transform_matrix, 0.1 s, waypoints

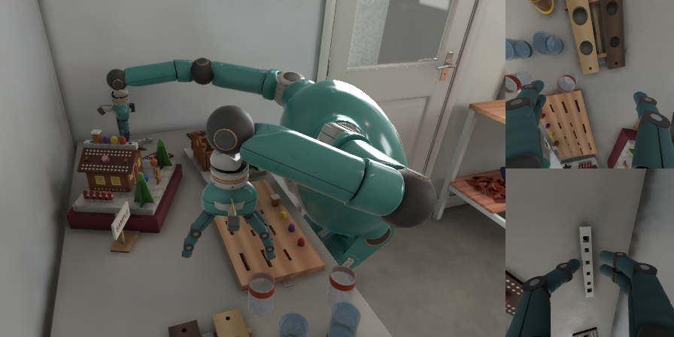R 697 -366 32, 5 -17 -98, 27 -95 18, 28, tips 0 -23 145, 12 22 147, -12 22 147. L 377 492 194, 1 0 -100, 100 -7 1, 126, tips 0 75 145, 12 -74 147, -12 -74 147. Base. Camera 424 981 652, -15 -85 -51, -99 16 3
right matrix: 0.963 0.266 0.051 0.697 0.271 -0.947 -0.170 -0.366 0.003 0.177 -0.984 0.032; gripper: 0.028; thumb: 0.000 -0.023 0.145; index: 0.012 0.022 0.147; middle: -0.012 0.022 0.147
left matrix: 0.071 0.997 0.010 0.377 0.998 -0.071 -0.004 0.492 -0.003 0.010 -1.000 0.194; gripper: 0.126; thumb: 0.000 0.075 0.145; index: 0.012 -0.074 0.147; middle: -0.012 -0.074 0.147
base: 0.000 0.000 0.000

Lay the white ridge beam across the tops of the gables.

right matrix: 0.963 0.266 0.050 0.695 0.271 -0.948 -0.170 -0.367 0.002 0.177 -0.984 0.013; index: 0.012 0.022 0.146
left matrix: 0.074 0.997 0.010 0.377 0.997 -0.074 0.002 0.492 0.002 0.010 -1.000 0.193
base: 0.000 0.000 0.001
